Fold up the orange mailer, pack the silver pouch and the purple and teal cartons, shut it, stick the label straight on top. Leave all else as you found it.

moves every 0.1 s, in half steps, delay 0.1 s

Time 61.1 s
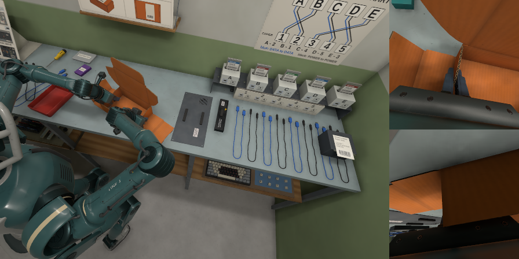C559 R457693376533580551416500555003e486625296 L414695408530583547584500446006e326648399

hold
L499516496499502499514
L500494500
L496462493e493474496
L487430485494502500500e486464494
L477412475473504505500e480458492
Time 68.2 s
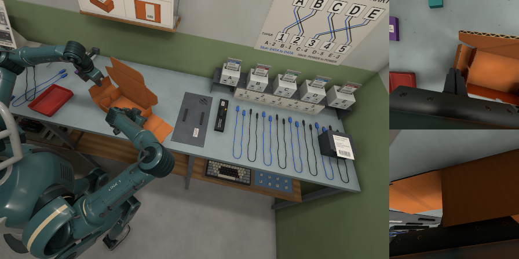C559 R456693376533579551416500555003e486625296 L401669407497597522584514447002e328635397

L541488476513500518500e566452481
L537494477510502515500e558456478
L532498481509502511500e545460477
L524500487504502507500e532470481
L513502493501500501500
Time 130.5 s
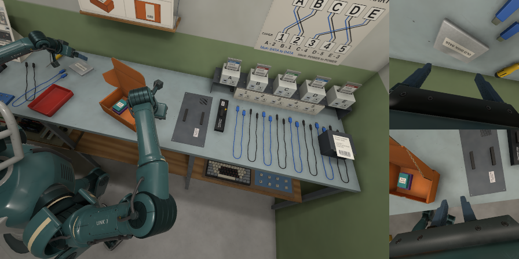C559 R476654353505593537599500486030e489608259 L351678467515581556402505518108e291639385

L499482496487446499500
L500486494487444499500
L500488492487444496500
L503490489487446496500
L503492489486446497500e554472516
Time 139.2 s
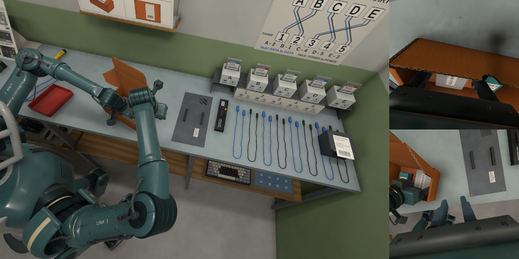C559 R476654353505593537599500486030e489608259 L440693382518594529416500554089e362627390

L500488500
L500466500
L500446500
L499438499e491466489
L496434493
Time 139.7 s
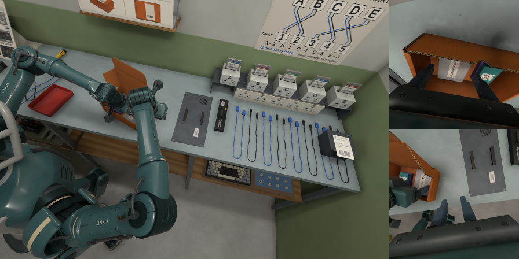C559 R476654353505593537599500486030e489608259 L440683382518594529416500554089e360622388

L493428487
L491442489
L494472494
hold
hold
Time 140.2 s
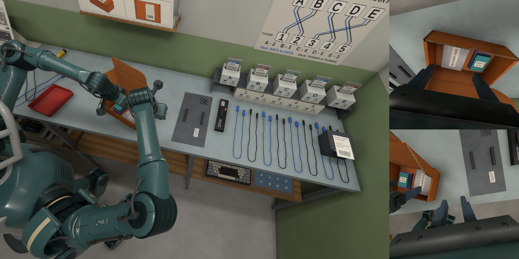C559 R476654353505593537599500486030e489608259 L439671379518594529416500554089e358617386

hold
Le498484490
Le495458473
L501500499e497442460
L500500500e500440455
Le501442450
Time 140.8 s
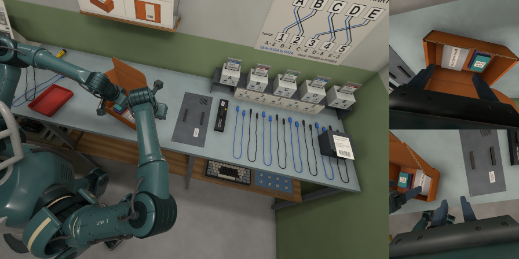C559 R476653353505593537599500486030e489608259 L439671379518594529416500554089e358606378

Le504446445
L499502499e506452442
L497502500501500501500e511456440
L499500501e514460440
Le515466439
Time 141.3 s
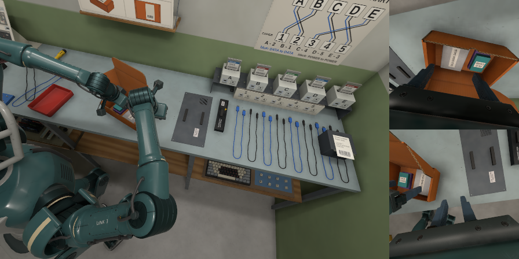C559 R476653353505593537599500486030e489608259 L439672379518594529416500554089e360592363

R507500504504492501500 L500484503499506501460e501476459
R527494518516472507500 L500432508496522501460e466500520
R540490531524454512500 L499388518496534501460e444514554
R537490536528446514500 L497380525497540503460
R529490536530446512500 L497384523497542503460
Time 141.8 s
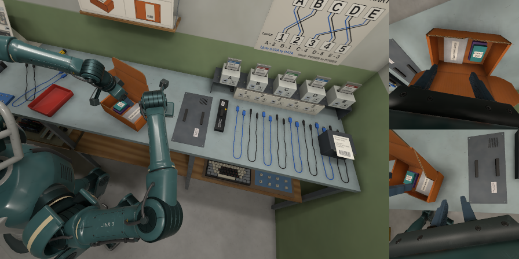C559 R482652358489587547599507512030e495618258 L439655382523595523427500569065e352592365

R520492537530446512500 L499392521494542503460
R510494538528446514500 L497406523494542503460
R505494538528444514500 L497422523496542504460
R500494537530444512500 L496434521497542503466
R498494537530446512500 L497452523496542501500
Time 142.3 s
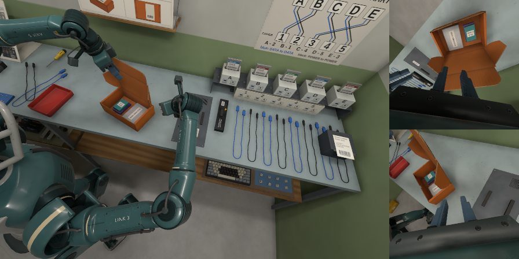C559 R486650368451569553578509562030e500632269 L438628388527596510460502592020e352595370

R488504538527452512500 L496468524497542500500
R465532541520466508500 L496480524499544496500
R454548539511482503500e492524537 L496486524499546493500e503514514
R471530522504492501500 L496488524500546492500e503510511
L495490523501544490500e504514516
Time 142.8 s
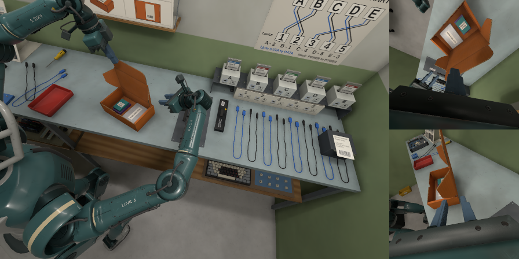C559 R479655377430556544554501584030e498639282 L436621394531595497497504600000e355599373

R500502500 L496492524500544492500e513522515
L496494524498546490500e521522513
L497494523498546490500
L500496520500540492500
L510502513501524496500
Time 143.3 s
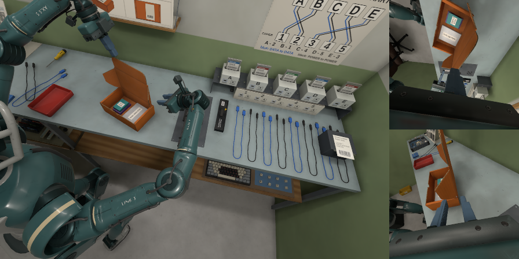C559 R478656378429555544553501585030e498639283 L435618401536591481543501590000e362605376

L516506507501510499500
L517506505500504500500
L518506507500504500500
L523498505506504497500
L521498504504504496500e563520467
